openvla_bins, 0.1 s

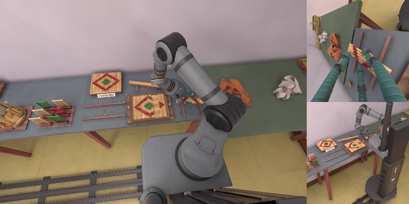R 240 -21 900, 73 33 60, -35 93 -10, 50. Base. Head -6 61. Camera 862, 0 -49 -87

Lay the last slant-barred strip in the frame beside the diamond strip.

119 128 126 127 135 141 90 128 128 128 128 128
